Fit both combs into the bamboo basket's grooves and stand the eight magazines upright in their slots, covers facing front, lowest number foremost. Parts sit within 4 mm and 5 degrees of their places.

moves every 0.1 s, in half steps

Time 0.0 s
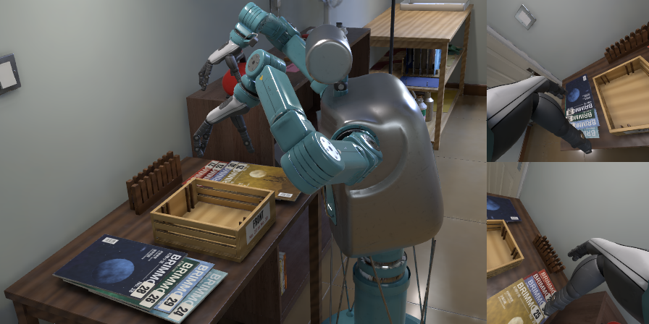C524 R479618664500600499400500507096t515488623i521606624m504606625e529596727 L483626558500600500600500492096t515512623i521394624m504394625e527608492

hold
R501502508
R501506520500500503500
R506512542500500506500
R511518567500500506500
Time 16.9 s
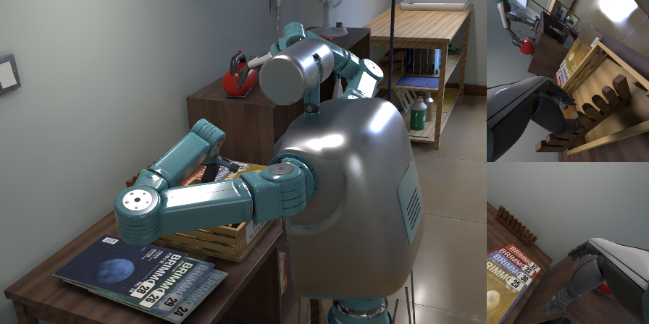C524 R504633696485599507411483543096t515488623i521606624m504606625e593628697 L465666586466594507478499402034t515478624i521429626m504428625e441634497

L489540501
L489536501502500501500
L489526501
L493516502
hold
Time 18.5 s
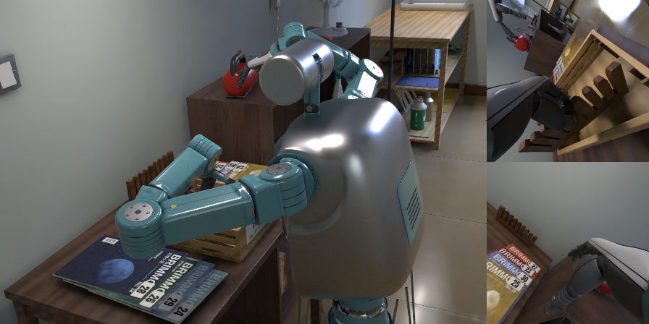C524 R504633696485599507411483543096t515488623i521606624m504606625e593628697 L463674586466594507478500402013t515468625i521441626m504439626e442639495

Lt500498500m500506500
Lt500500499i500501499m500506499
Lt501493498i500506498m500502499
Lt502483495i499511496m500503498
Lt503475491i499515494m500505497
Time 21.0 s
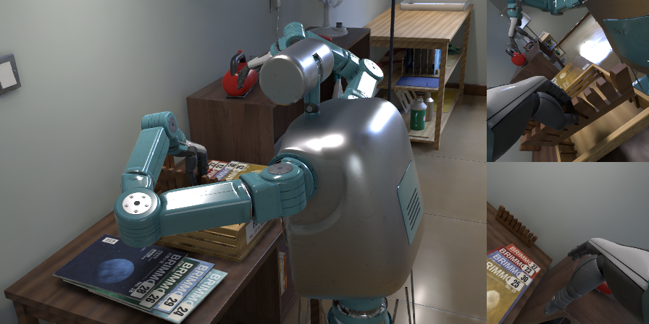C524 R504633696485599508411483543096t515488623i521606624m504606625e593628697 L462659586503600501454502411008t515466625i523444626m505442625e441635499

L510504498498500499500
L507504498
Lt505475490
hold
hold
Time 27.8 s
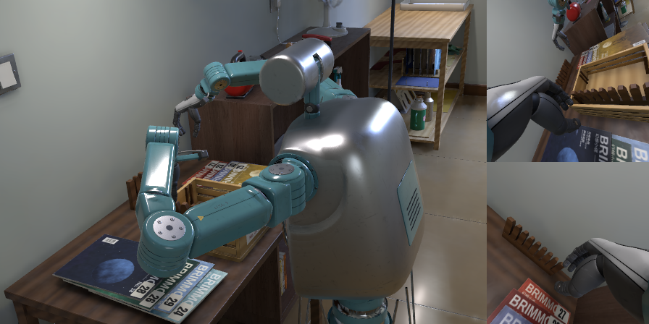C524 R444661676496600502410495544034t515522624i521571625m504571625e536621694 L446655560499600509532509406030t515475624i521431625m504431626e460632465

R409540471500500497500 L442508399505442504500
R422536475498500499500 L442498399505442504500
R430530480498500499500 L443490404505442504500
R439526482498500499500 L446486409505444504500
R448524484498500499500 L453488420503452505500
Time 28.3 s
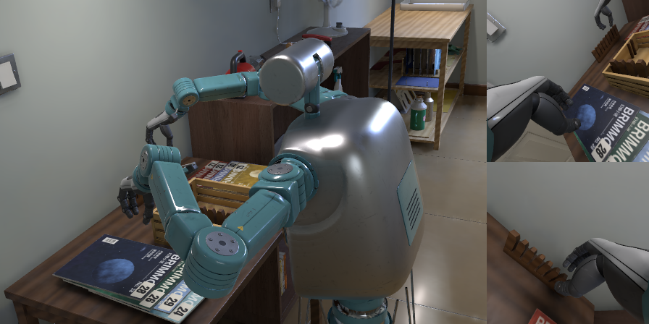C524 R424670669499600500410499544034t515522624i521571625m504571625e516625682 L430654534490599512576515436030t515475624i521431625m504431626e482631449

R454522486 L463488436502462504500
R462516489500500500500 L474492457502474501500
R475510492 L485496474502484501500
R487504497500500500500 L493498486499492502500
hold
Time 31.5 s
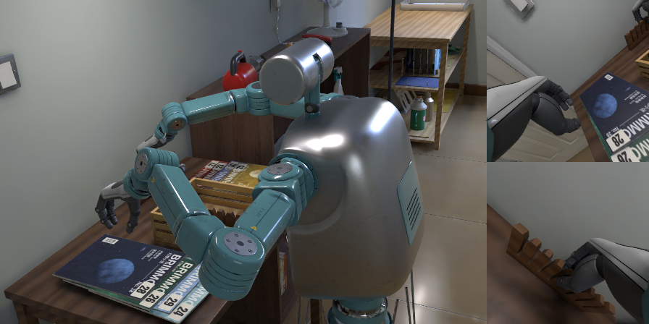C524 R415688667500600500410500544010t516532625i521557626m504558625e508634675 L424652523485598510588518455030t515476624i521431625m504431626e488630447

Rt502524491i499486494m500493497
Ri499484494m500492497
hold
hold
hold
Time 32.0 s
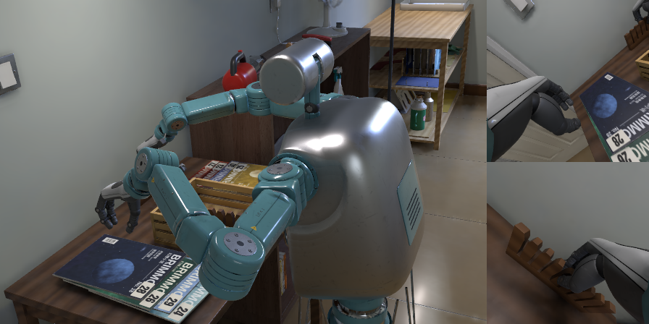C524 R415688667500600500410500544008t515534624i521557626m503558625e508634675 L424652523485598510588518455030t515476624i521431625m504431626e488630447

R500494500
R500486500
R500470500
R500452500
R501430498
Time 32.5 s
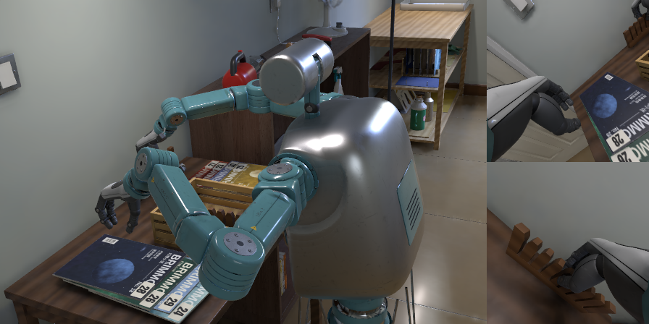C524 R415682667500600500410500544008t515534624i521557626m503557625e508631675 L424652523485598510588518455030t515476624i521431625m504431626e488630447

R504412495500498500500
R513410488500490500500e513452506
R527414478501480498500 Le497508500
R543430463501468498500
R556446450500458500500
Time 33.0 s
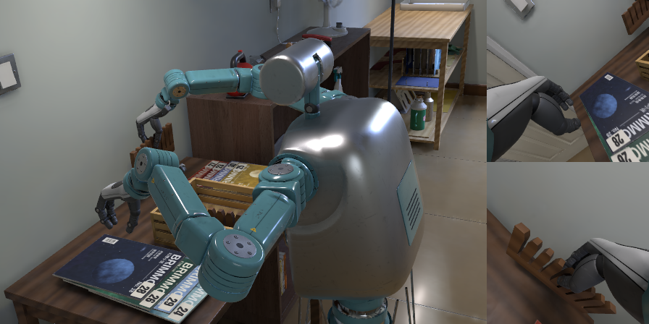C524 R421660662500600500405500530008t515534624i521557626m503557625e513620678 L424652523485598510588518455030t515476624i521431625m504431626e488631447

R571464439498450499500
R580478432498442499500e550496540
R584492427498440499500e545504536
R585496426498440499500e542506531
R585502426500438497500
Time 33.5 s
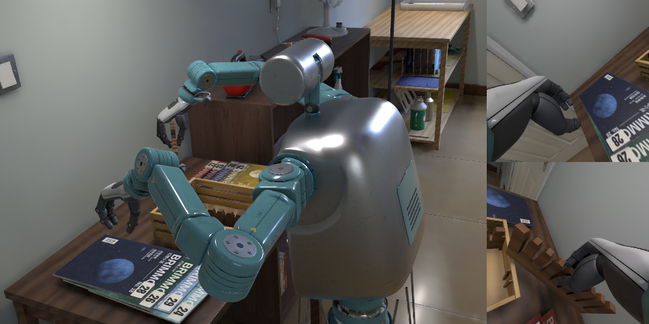C524 R442655644500600500402500480008t515534624i521557626m503557625e525620688 L424652523485598510588518455030t515476624i521431625m504431626e488631447

R587500424498438499500
R587502424498438499500
R585504426498440499500
R581510427498440499500e506510505
R579516430500442497500e499512502
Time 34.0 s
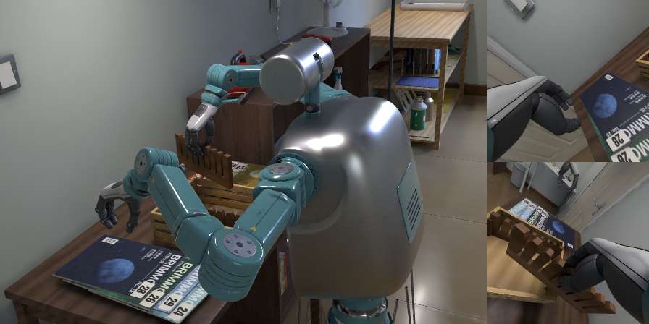C524 R464655624499600500428500430008t515534624i521557626m503557625e530623692 L424652523485598510588518455030t515476624i521431625m504431626e488631447

R567520441500450497500
R552520452498460499500
R535516469498474499500
R521510481498484499500
R511506491
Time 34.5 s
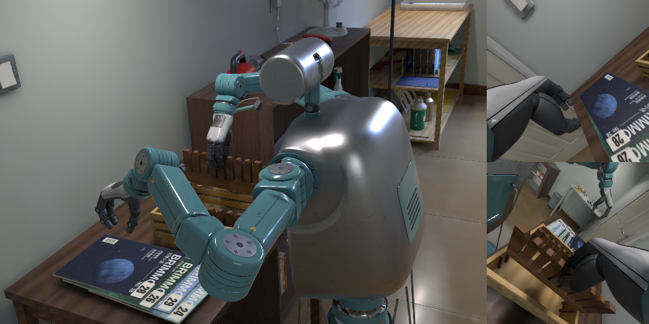C524 R477660614500600500454500411008t515534624i521557626m503557625e528627691 L424652523485598510588518455030t515476624i521431625m504431626e488631447

hold
hold
hold
R498500499
R496502499501498498500
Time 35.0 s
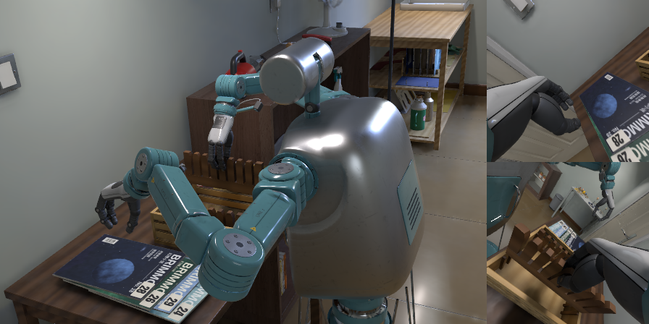C524 R477660613500600500454500411008t515534624i521557626m503557625e528628691 L424652523485598510588518455030t515476624i521431625m504431626e488631447

R496506499
R496508499
R497508497
R498510499
R500510500
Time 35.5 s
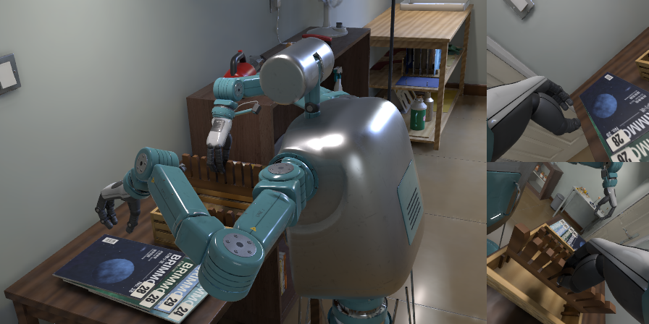C524 R476663613501600500455501411008t515534624i521557626m503557625e527629691 L424652523485598510588518455030t515476624i521431625m504431626e488631447

R500510500
R500510500
R499510502 L500500500
R500508500
R500506500
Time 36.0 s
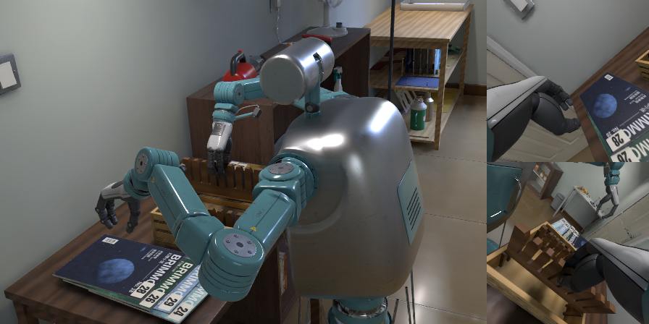C524 R476665613501600500455501411008t515534624i521557626m503557625e527630691 L424652523485598510588518455030t515476624i521431625m504431626e488631447

hold
hold
hold
R500510500t501519493i499486494m501494497
R500522500t501516494i499488495m501495498
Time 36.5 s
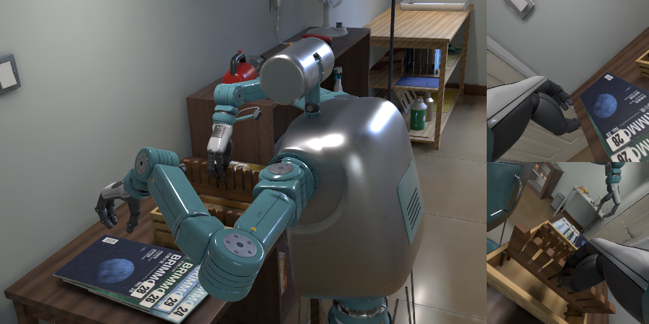C524 R476667613501600500455501411009t515534624i520557626m504557625e527631691 L424652523485598510588518455030t515476624i521431625m504431626e488631447

R500536500t500515495i500489495m501496498
R500544500t500513496i500490496e505516504
R499548502t500512496i500491496
R499544502i499491497m500497499
R499540502t499511497
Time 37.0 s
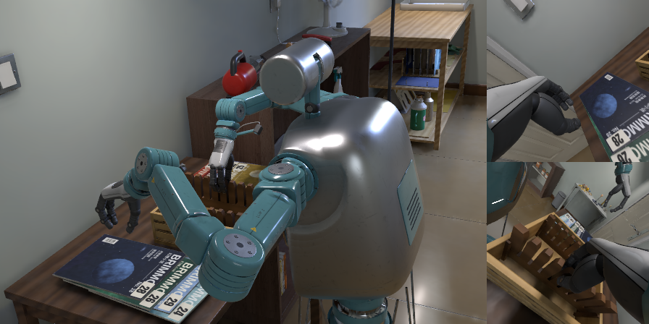C524 R477679613501600501455501411009t515533624i521557625m504558625e528636691 L424652523485598510588518455030t515476624i521431625m504431626e488631447

R499534502
R500524500i500491497
R500512500t500511497i500492497
R500504500
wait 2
R500502500t500505499i500496499m500498500
Rt501500500i500500501m500499500
Rt500499500i500501500m500501500
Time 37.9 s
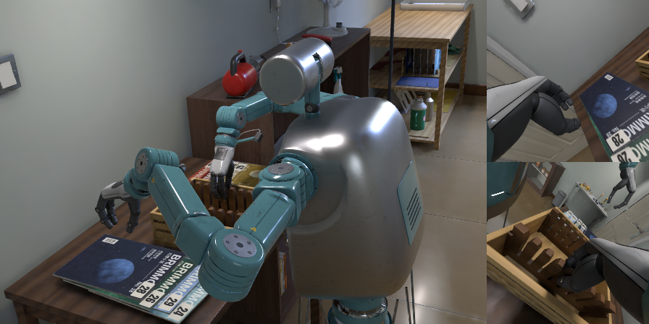C524 R476684613500600501455501411011t515532625i521558626m504558626e529639692 L424652523485598510588518455030t515476624i521431625m504431626e488631447

Rt500499500i500502500m500502500
Rt500498500i500502499m500503500
R500500500t500497500i500503500m500503500
Rt500492500i500510500m500509500
Rt500494500
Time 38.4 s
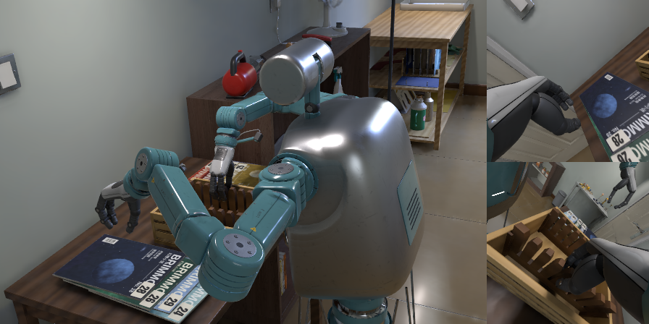C524 R476684613501600501455501411023t515526625i521565626m504565626e528639692 L424652523485598510588518455030t515476624i521431625m504431626e488631447

hold
hold
hold
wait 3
R500496500 L499504504498500499500
R500488500 L495514512497500495500
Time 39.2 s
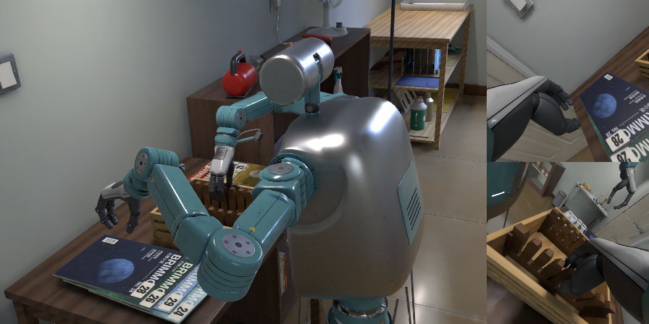C524 R476683613501600501455501411030t515524625i521569626m504569626e528639692 L424653524486599509588517455030t515476624i521431625m504431626e487631447

R500474500 L491532526495500488500
R500458500 L485552542490502481500
R500438506500506500500 L479570555485502474500
R502422513499516502500e513450506 L474582567485502468500
R506412526497528503500 L474588573483502467500
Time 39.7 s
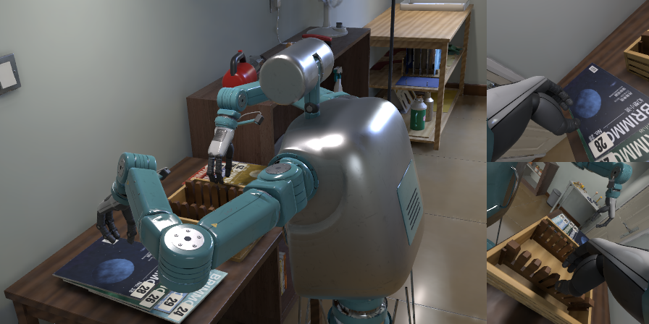C524 R477668615500600500448500415030t515524625i521569626m504569626e529632692 L419670537509600499588491453030t515476624i521431625m504431626e468634458

R513408543496540502500 L475588571482502469500
R522420564495550503500 L478580565484502473500
R530442584496556505500 L481564552488502477500e447518571
R539468602498560506500 L487544536492502485500
R544486612496560507500 L492524522497502492500
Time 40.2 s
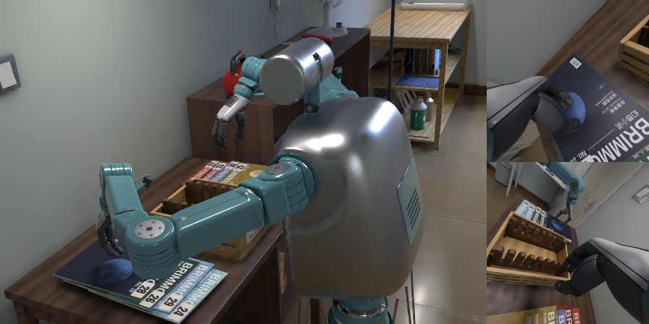C524 R484652636494600497414494450030t515524625i521569626m504569626e552624700 L415687551530594487582467454030t515476624i521431625m504431626e450640478

R547496617498558506500 L496514510498500496500
R549502621498558506500
R549502621498560506500 L500500500
R550500620500560506500
R548500618500558506500
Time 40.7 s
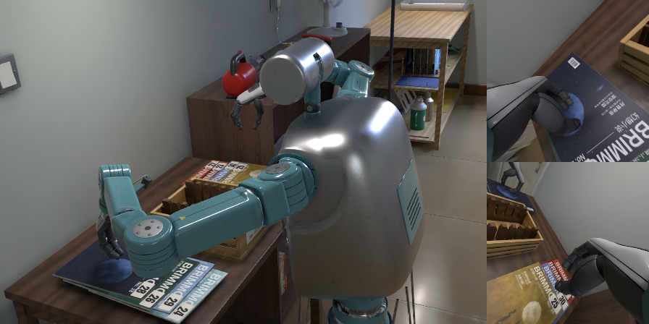C524 R497652669487599500401487503030t515524625i521569626m504569626e586630699 L415688551532594486582466454030t515476624i521431625m504431626e449641480

R548502616500556506500
R546504606502552504500
R539504589503544503500e551512478
R527502563503532503500e530514486
R516502537503520503500
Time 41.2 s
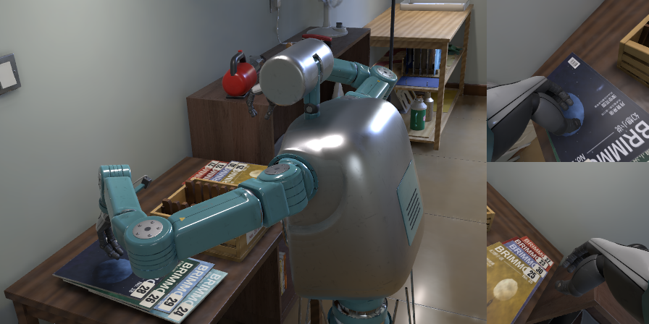C524 R507652692485599507410483541030t515524625i521569626m504569626e604633692 L415688551531594486582466454030t515476624i521431625m504431626e449641480

R508500518502510501500
R503500505
hold
hold
hold
L500510500
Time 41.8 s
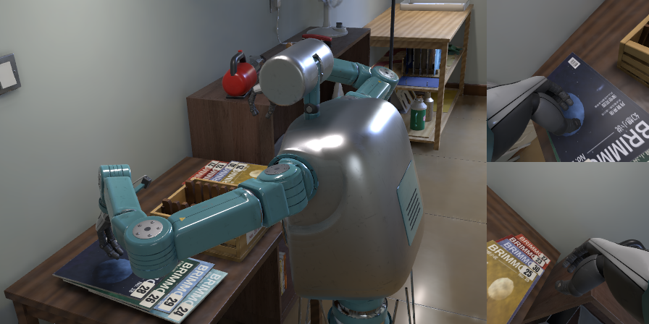C524 R508652694484598507411483543030t515524625i521569626m504569626e605634692 L415688551531594487582466454030t515476624i521431625m504431626e449641480

L501520498
L501526498
L501524498
L501518498
L500510500
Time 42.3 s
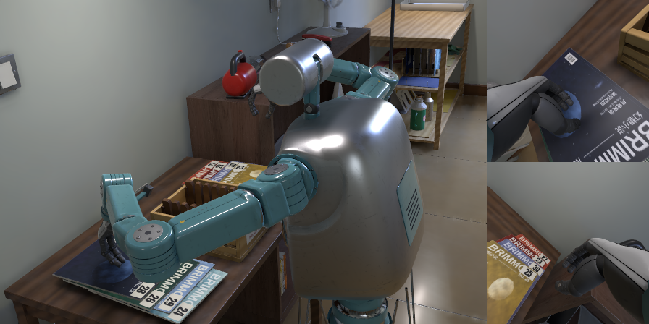C524 R507652694484598507411483543030t515524625i521569626m504569626e605634692 L415694551532594486582466454030t515476624i521431625m504431626e449643479

L500504500
L500502500
hold
Lm499500500
hold
L495496503m499499500
L482490508i500499501m500499500
L456488523
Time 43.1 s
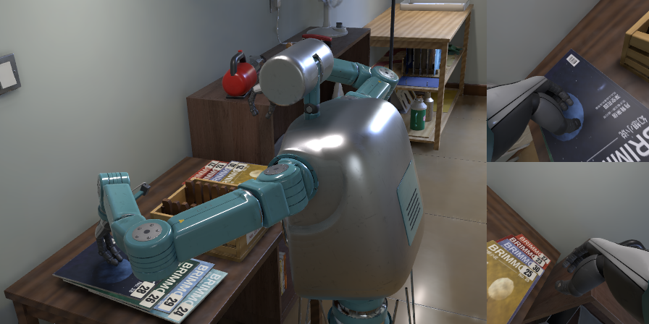C524 R508652693484598507411483543030t515524625i521569626m504569626e605634692 L412693552532594487582466454030t515476624i521430626m504430625e448643481

L432490536e472494557
L418494546i500501500
L413494549
L410496549
L413498546
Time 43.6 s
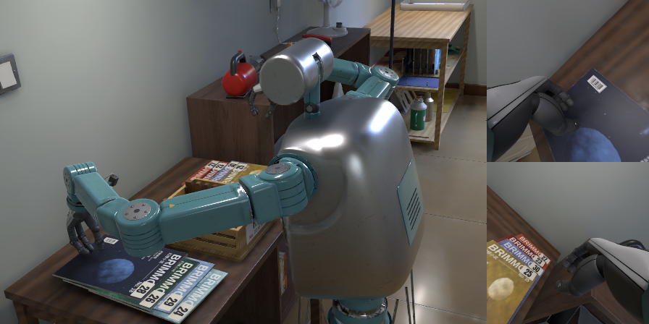C524 R507652694484598508411483543030t515524625i521569626m504569626e605633692 L390691565532594486582465454030t515476624i521431626m504430625e440642501

L429504539
L447514531
L470526516
L490532505
L507522495
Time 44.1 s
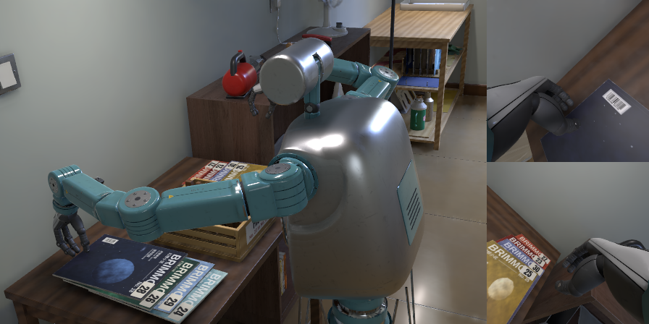C524 R507652693484598507411483543030t515524625i521569626m504569626e605633692 L381697570532594486582465454030t515476624i521431626m504430625e439643517

L519510487
L534502479e505500446
L548500475e506498434
L553500472
L553502472i500500499
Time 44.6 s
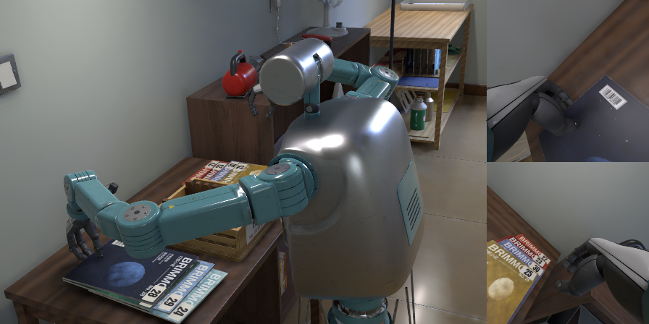C524 R507653694484598507411483543030t515524625i521569626m504569626e605633692 L391697564531594486582466454030t515476624i521430626m504430625e440644503

L552500471
L553500472i500501499m500501500
L553500472
L550500472
L541500477
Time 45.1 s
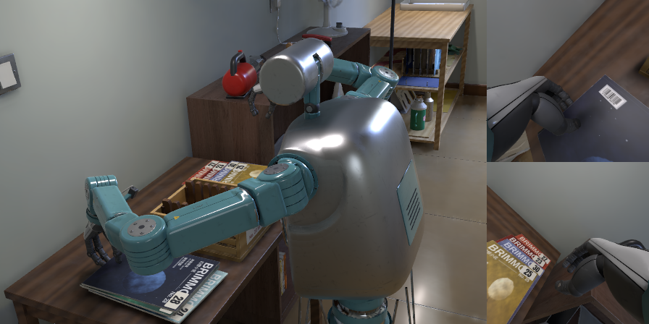C524 R507652694484598507411483543030t515524625i521569626m504569626e605633692 L405697556531594487582466454030t515476624i521430625m504430626e445645488

L530500484m501502499
L516500490
Li499501500
Lm500502500
Li500502501
hold
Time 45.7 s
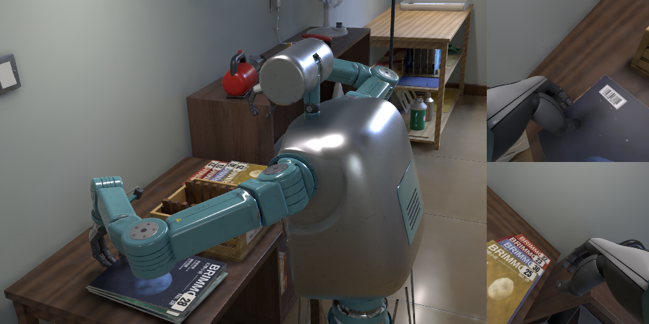C524 R507652694484598507411483543030t515524625i521569626m504569626e605633692 L408697555531594487582466454030t515476624i521431626m504430625e446645485

L499500502
L499498502
L510498495
L522500487
L531500482i500501499
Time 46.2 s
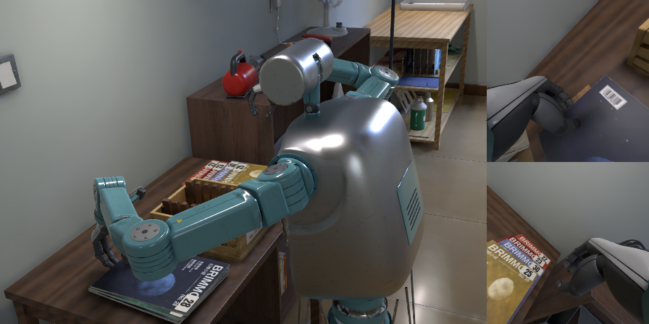C524 R507652694484598507411483543030t515524625i521569626m504569626e605633692 L411697553531594487582466454029t515476624i521431626m504431625e447645483

L530500484
L519500490
Li500500499m499501499
L499496502m499501500
L496494502
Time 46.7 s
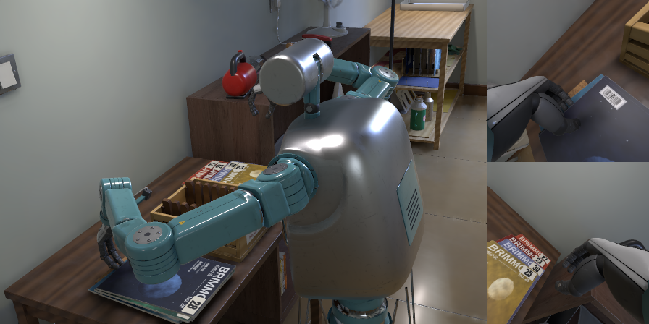C524 R507652694484598507411483543030t515524625i521569626m504569626e605633692 L414696552531594486582466454029t515476624i521431625m504431625e449644480

L504494498
L514496493i500499501m500499500
L519500490e509490484
L519500490m501500500
L512500492m501500500
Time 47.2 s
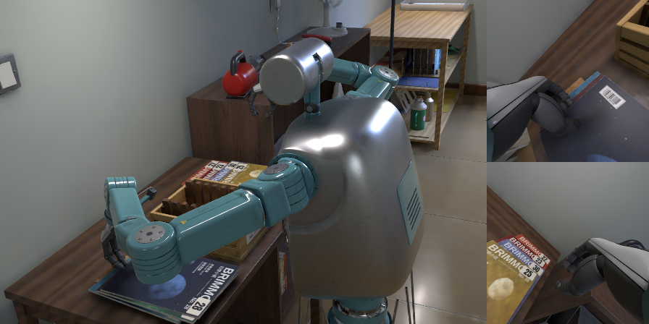C524 R508652694484598507411483543030t515524625i521569626m504569626e605633692 L417696550531594487582466454030t515476624i521430626m504430625e450643478

Li500501500
L499498502
L497494503
L504494498i500502500m500501500
L514496493i500501500
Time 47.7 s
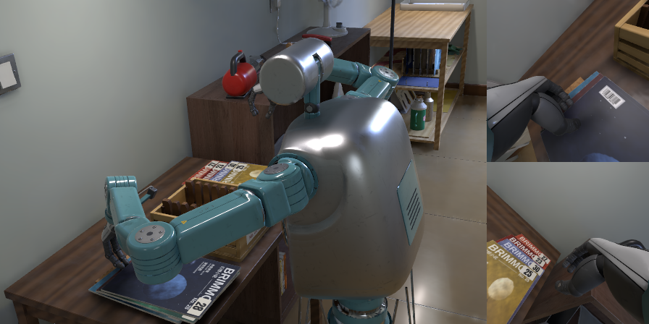C524 R507652694484598507411483543030t515524625i521569626m504569626e605633692 L418695550531594486582466454030t515476624i521431626m504430625e451642477

L520500489
L519500487
L511500494
L504498498i500499500
L496484505
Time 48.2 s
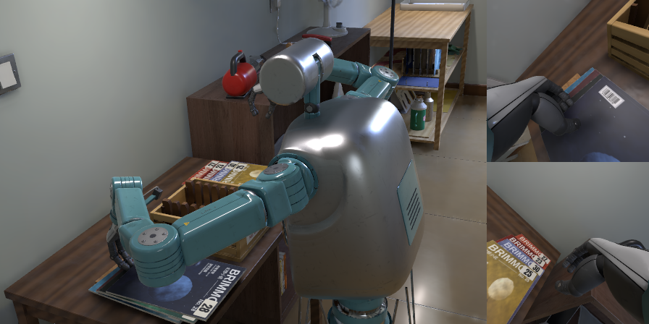C524 R507652694484598507411483543030t515524625i521569626m504569626e605633692 L421694548531594486582466454030t515476624i521431626m504431625e452642475

L489468506m499500500
L488458508
L489460506
L493476505
L496492502m501500500
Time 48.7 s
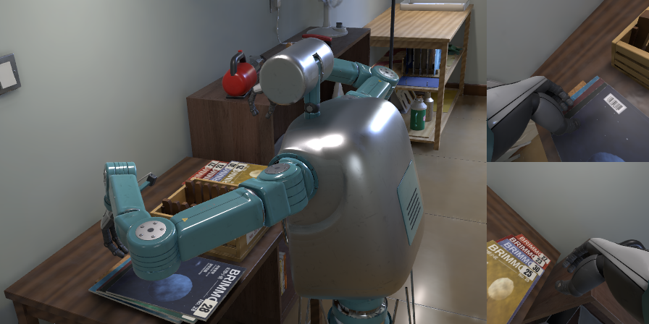C524 R508652694484598507411483543030t515524625i521569626m504569626e605633692 L419686550531594487582466454030t515476624i521430626m503431625e451640477

hold
hold
hold
R500492500e501490498 L500492500
R501480498e505474497 L501480498e504494501
R504468498e508460497 L501468498502500501500e507488504
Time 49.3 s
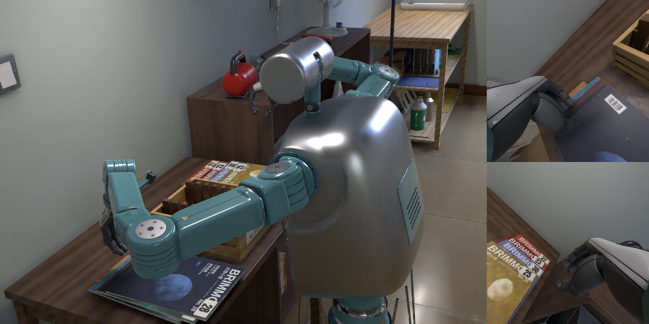C524 R508650693484598508411483543030t515524625i521569626m504569626e605631692 L419684549531594486582466454030t515476624i521430626m504431625e451639477

R503458500e507450498 L501458498e509480505
R500450500502500501500e504448498 L502448501e508474509
R500446500e500448500 L502446501e508470509
R500450500e501450498 L500452500499500502500e508466507
R500458500e501456498 L500458500e508468507
